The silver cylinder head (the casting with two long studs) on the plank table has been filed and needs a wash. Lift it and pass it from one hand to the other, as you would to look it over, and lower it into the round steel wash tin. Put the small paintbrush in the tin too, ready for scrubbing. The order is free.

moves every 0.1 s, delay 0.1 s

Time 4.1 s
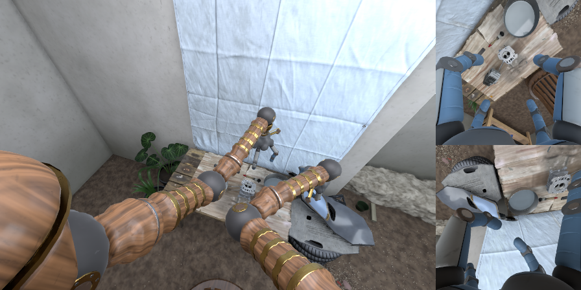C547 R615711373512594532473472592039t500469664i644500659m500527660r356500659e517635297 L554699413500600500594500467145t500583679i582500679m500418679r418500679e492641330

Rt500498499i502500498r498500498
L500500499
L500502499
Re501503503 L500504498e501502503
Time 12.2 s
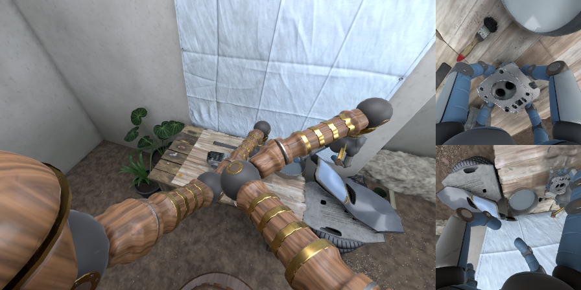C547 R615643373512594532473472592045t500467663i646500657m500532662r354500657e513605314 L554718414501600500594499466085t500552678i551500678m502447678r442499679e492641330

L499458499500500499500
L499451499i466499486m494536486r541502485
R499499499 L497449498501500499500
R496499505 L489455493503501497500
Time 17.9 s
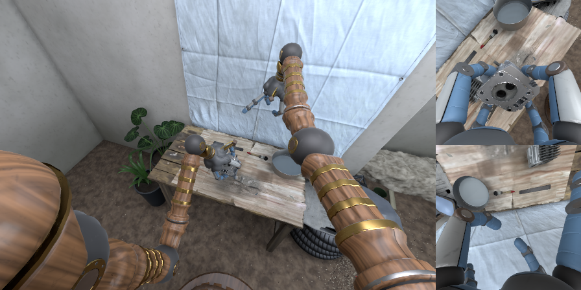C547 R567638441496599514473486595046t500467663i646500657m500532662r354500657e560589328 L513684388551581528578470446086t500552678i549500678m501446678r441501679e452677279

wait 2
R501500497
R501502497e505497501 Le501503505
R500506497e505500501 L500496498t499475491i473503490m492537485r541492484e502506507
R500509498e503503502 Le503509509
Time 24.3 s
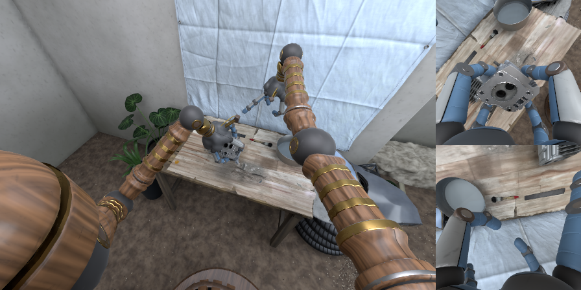C547 R567638441496599514473485595046t500467663i646500657m500532662r354500657e562589328 L514650388551581529579470446086t500551678i549500678m501446678r442500679e409654320

R500512497e502508501 Le499505513
R501515497e502509501 Le499506514
R501516498e502510501 Le499506515
R500517498e501511501 Le499506516
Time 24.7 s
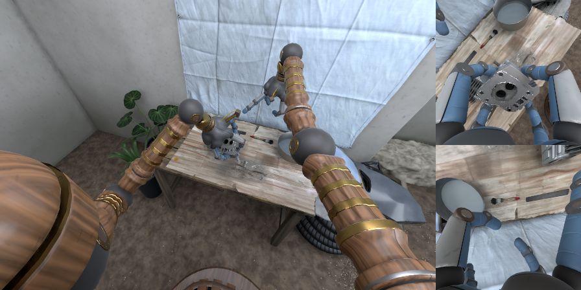C547 R567638441496599514473486595046t500467663i646500657m500532662r354500657e562588328 L514644388551581528579470446086t500551678i549500678m501446678r442500679e408650324

R500518497e501513501 Le500507516
R500519497e502514501 Le500506516
R501520497e502514501 Le500506515
R501520498e502514501 Le500506515
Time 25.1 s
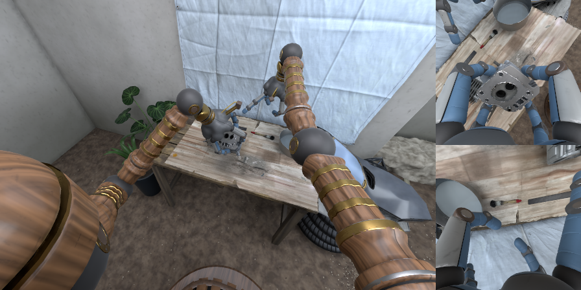C547 R567639441496599514473486595046t500467663i646500657m500532662r354500657e562588328 L514635388550582529579470446086t500551678i549500678m501446678r442500679e408645330

R500520498e502515501 Le500506515
R500520497e502515501 Le500505515
R501520497e501514501 Le501505514
R501519498e501513501 Le501505513
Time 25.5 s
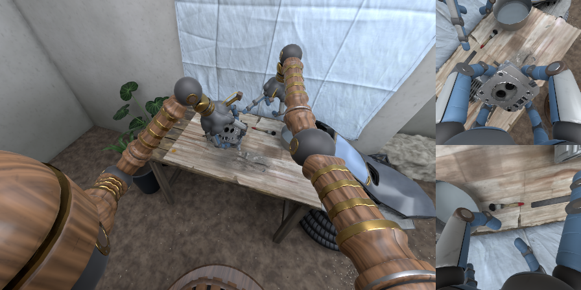C547 R567639441496599514473486595046t500467663i646500657m500532662r354500657e562589328 L514626388550582529579470446086t500551678i549500678m501446678r442500679e408639336

R500518498e502513501 Le501505513
R500517498e502513501 Le501505513
R500516498e501512502 Le501505513
R500514497e501512502 Le501505513
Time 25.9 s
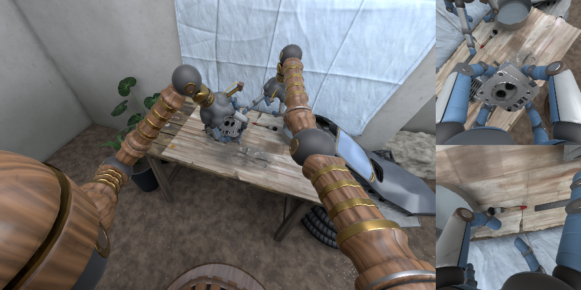C547 R567639441496599514473485595046t500467663i646500657m500532662r354500657e562589328 L514618388550581529579470446086t500551678i549500678m501446678r442500679e409632342

R500512497e501510501 Le501504510
R501510498e502506501 L500497498e501503507
R501508498e502503501 Le501503505
R501507497e502502501 L500498498t499477492i479504494r541490484e501503504
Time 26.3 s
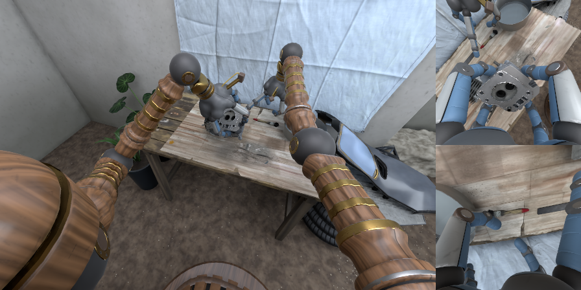C547 R567638441496599514473485595046t500467663i646500657m500532662r354500657e562589329 L514610388550581529579470446086t500551678i549500678m501446678r442500679e409627347

R500505497e501499501 Le500503503
R500502498e501496501
L500497499
hold
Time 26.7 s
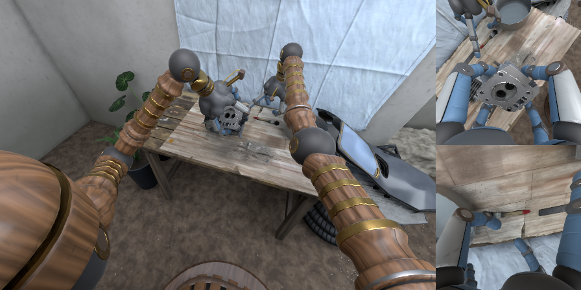C547 R567638441496599514473485595046t500467663i646500657m500532662r354500657e561589329 L514609388551581529579470446086t500551678i550500678m501446678r442500679e409626348

hold
R501508498500501500500t500501500m500499500
R500517498t500501499i499500501m500498499r501500501
R500525498499501500500t500501500i499500500m500499500r501500500
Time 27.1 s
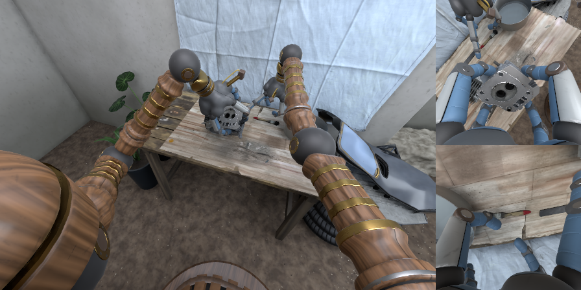C547 R567641441496599514474486596045t500467663i646500657m500532662r354500657e562589329 L514609388551581529579470446086t500551678i550500678m501446678r442500679e409626348

R500528498t500501499i499500501m500497499r501500501
R501527498499500499500t500503498i493500505m500494497r507500505
R501524497t500505497i492500506m500492496r508500506
R500516497t500500501i502500499m500502501r499500499
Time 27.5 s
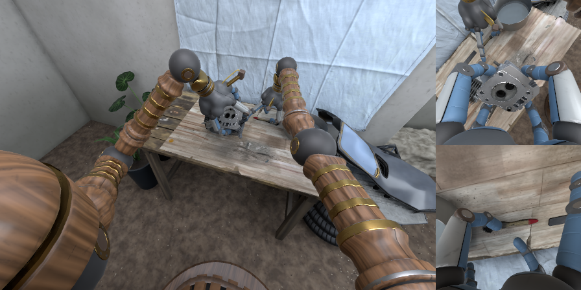C547 R567653441497599511474488596039t500469661i642500660m500528661r358500660e562590328 L514609388551581529579470446086t500551678i550500678m501446678r442500679e409626348

R500512497t500498502i505500496m500505503
R500508498i506500495r495500496
R501507497i501500499r497500498 Lt499478491i479503493
Lt499478491
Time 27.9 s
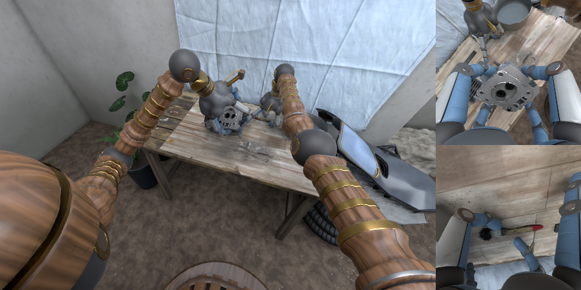C547 R567659441497599512474488596043t500469663i642500661m500531663r355500658e563590328 L514609388551581529579470446086t500551678i550500678m501446678r442500679e409626348

Ri503500497 Lt499478492
R500499496i504500497
hold
Ri503500497
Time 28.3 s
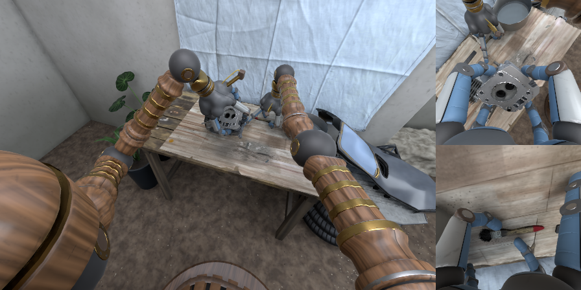C547 R567659441497599512474488596043t500469662i645500659m500531663r354500657e562591328 L514609388551581529579470446086t500551678i550500678m501446678r442500679e409626348

Rt500499501
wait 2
R499499497
hold
Rt500499501
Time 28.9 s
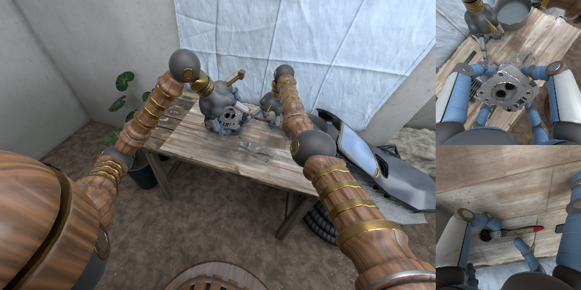C547 R567659441497599512474488596043t500469663i646500657m500531663r354500658e562590328 L514609388551581529579470446086t500551678i550500678m501446678r442500679e409626348

hold
Rt500498501
Rt500505500m500495500
R500501496t500511500m500489500
Rt500506500m500494500
R501501497t500502499i498500502m500496498r501500501
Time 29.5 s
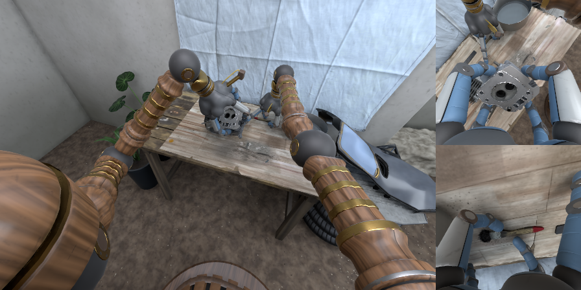C547 R567660441497599512474488596030t500476662i646500657m500525663r354500658e562591328 L514609388551581529579470446086t500551678i550500678m501446678r442500679e409626348

Rt500503498i493500506m500493496r505500504
Rt500506497m500490494r509500507
Ri492500506r508500507
R500499497i492500506r508500506
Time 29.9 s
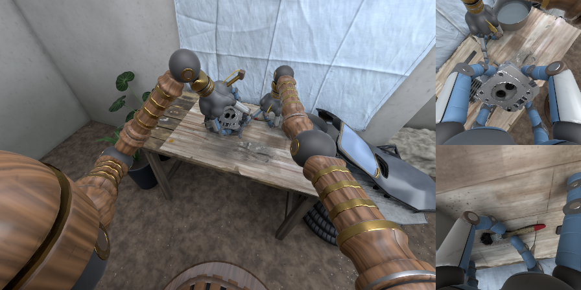C547 R567660441497599512474488596015t500482659i640500662m500516658r361500664e562591328 L514609388551581529579470446086t500551678i550500678m501446678r442500679e409626348

Rt500502500i492500506m500497499r508500506
Rt500502500i492500506r508500506
Ri492500506m500498500r508500505
Rt500503499i492500505m500497499r508500505 Lt499478492r541489483
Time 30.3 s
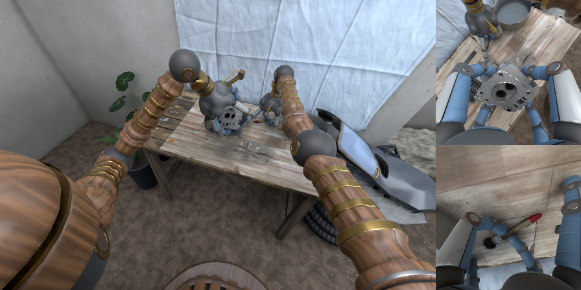C547 R567660442497599512474488596012t500483659i636500665m500514658r365500667e563590328 L514609388551581529579470446086t500551678i550500678m501446678r442500679e409626348

Ri492500505
Rt500501499i497500502m500498499r502500501
R500501496t500499500i501500499m500501500r498500499
Rt500498500i501500500
